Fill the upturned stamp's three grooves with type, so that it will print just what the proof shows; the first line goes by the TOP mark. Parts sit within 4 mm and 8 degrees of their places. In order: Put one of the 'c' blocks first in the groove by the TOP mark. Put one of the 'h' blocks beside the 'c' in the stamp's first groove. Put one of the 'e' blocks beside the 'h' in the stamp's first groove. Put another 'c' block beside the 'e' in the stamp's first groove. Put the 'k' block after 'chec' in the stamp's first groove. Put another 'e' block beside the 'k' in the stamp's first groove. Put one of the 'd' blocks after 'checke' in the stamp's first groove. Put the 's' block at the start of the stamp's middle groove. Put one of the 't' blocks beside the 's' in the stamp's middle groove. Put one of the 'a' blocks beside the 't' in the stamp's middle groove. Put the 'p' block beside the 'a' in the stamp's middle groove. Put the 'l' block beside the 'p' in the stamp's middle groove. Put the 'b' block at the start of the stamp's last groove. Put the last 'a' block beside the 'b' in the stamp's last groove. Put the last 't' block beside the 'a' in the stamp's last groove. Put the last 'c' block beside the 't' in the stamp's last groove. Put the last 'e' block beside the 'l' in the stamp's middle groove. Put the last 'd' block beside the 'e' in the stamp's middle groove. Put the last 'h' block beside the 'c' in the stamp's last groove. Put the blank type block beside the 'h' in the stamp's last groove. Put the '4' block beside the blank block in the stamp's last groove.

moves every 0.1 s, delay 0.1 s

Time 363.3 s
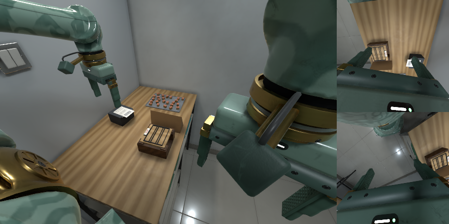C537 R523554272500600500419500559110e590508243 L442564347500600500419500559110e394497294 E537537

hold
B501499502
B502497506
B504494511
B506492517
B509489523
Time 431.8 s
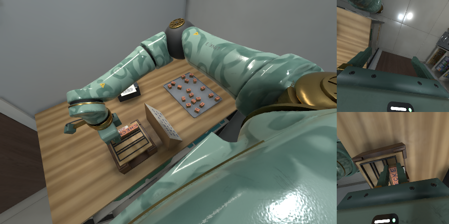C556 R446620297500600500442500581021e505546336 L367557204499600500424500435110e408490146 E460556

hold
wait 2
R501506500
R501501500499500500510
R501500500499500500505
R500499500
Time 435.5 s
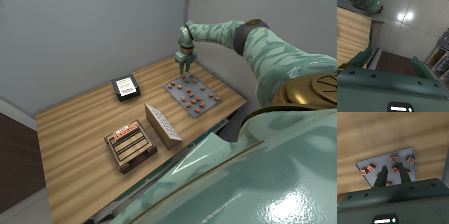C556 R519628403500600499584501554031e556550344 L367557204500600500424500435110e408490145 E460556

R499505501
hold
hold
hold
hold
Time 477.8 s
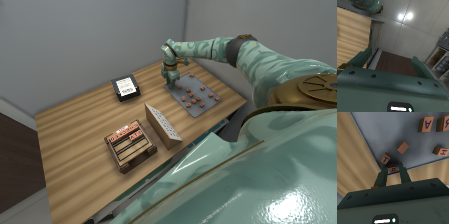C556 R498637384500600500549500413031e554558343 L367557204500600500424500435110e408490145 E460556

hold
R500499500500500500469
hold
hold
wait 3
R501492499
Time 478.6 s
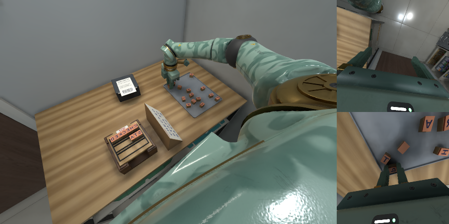C556 R498637384500600500549500413021e553559343 L367557204500600500424500435110e408490145 E460556

R500484499500499500500
R498476496500495500500
R496471490500490500500
R490470478500478500500
R485471466500466499500
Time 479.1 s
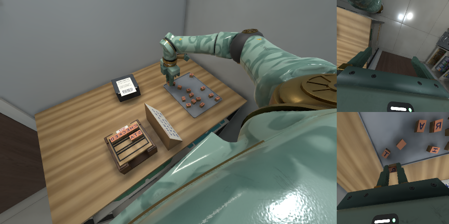C556 R497628382500600500556500417021e556554343 L367557204500600500424500435110e408490145 E460556

R482473459499459499500
R481474457499457500500
R480475456499455500500
R480476456499455500500
R480477455499455500500
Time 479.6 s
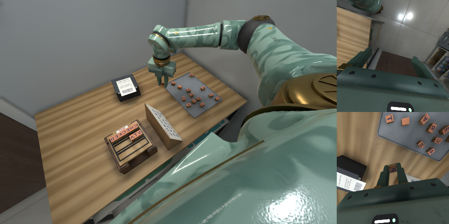C556 R488614362500600501597500474021e558546344 L367557204500600500424500435110e408490145 E460556

R480480455499455500500
R480488456499455500500
R479496456499455500500e476491503
R479499456500455500500
R480499456500455500500
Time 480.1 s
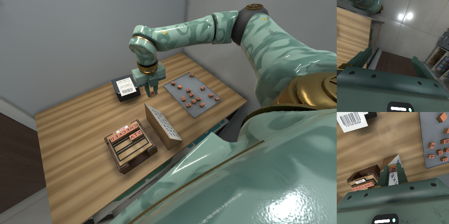C556 R478606339500600500585500553021e550541346 L367557204500600500424500435110e408490145 E460556

R481500456499455500500
R481500457499456500500
R480500457500456500500
R480500457500456501500
R480502457499456501500
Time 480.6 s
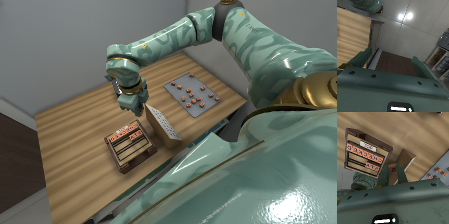C556 R467606316501600501519499598021e533538345 L367557204500600500424500435110e408490145 E460556

R481505458499457500500
R484509464500462500500
R487510470500469500500
R492511481499481500500
R496512490499490500500
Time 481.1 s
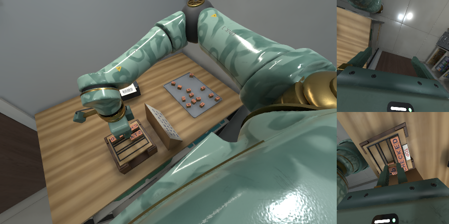C556 R458610296500600501449500586021e514537340 L367557204500600500424500435110e408490146 E460556

R499508497
R500503499
hold
R500500500
hold
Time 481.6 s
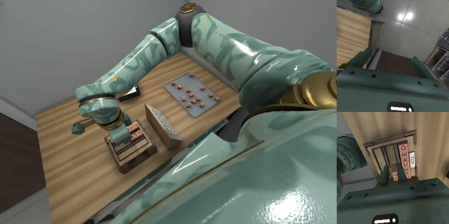C556 R457613293500600500441500581021e511539339 L367557204500600500424500435110e408490145 E460556

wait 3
R501500500
hold
hold
R501499500
hold
hold
R501501501
R502503501
R502506501
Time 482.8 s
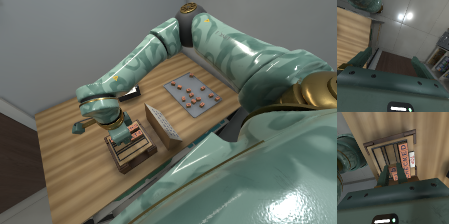C556 R458613293500600500442500581021e511539339 L367557204500600500424500435110e408490145 E460556

R502509501
R502509501
R502508501
R501508501
R501509501
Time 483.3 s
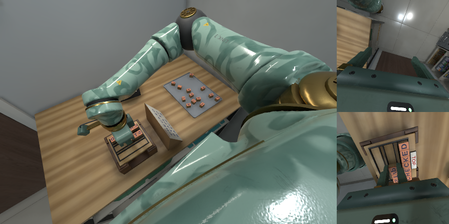C556 R458617294500600500442500581021e512542339 L367557204500600500424500435110e408490145 E460556

R501511500
R502512500
R501510500
hold
hold
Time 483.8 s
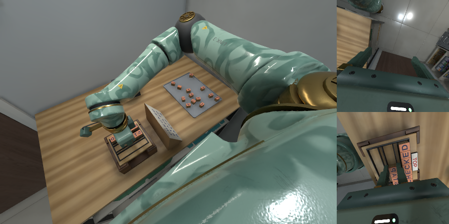C556 R458620295500600500442500581021e511544339 L366557204499600500424500435110e407490146 E460556

R501505500
R501500500500500500510
R501499500500499500505
hold
R500499500500500500500
hold
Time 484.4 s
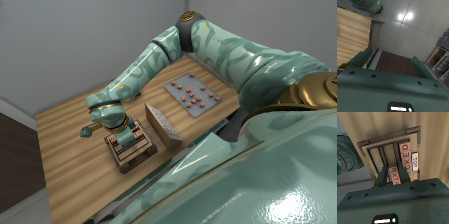C556 R458620294500600500441500581031e512543339 L367557204500600500424500435110e408490145 E460556

hold
hold
hold
hold
hold
R500493500
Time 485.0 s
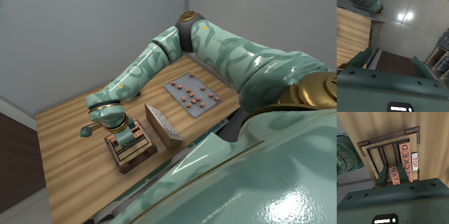C556 R458620294500600500441500581026e512543339 L367557204500600500424500435110e408490145 E460556

R501486500
R505482503500502500500
R512481507500505500505
R525481515500511500500
R539484523500517500500
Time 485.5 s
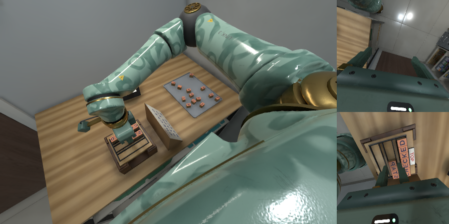C556 R460613296500600500444500583031e515539341 L367557204500600500424500435110e408490146 E460556

R548490528500520500500
R551497529500521499500
R551500530500522499500
R551500531500522499500
R552500531500522499500
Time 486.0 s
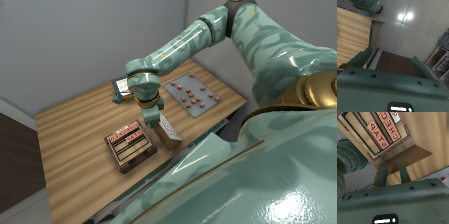C556 R484609310500600500476500597031e545537346 L367557204500600500424500435110e408490145 E460556

R552501531500522499500
R552505531500523499500
R551509531500523500500
R551512531500522500500
R551514531501522499500
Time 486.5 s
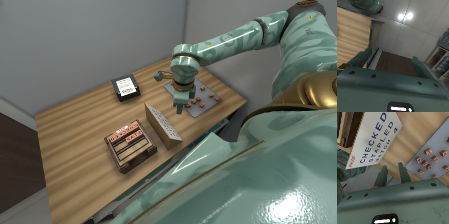C556 R510610327499600499516501599031e581538337 L367557204500600500424500435110e408490145 E460556

R551515531501522499500
R552515531500522499500
R552515532500522499500
R551515531501521499500
R551516531501522499500e518503477 Le500500500
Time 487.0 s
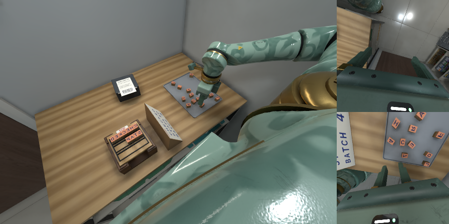C556 R537618343500600499554501584031e602540320 L367557204500600500424500435110e408490145 E460556

R549516530500521500500
R542516526500518500500
R535517521501515499500
R522518514501510499500
R512518507501505500500
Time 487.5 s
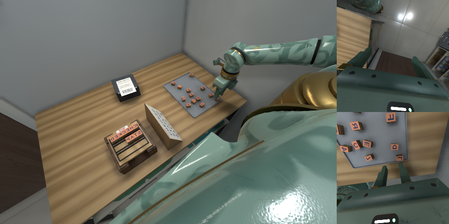C556 R560627358500600500579500561031e608540313 L367557204500600500424500435110e408490145 E460556

R504512502
R501505500
R499501500500500500500
hold
hold
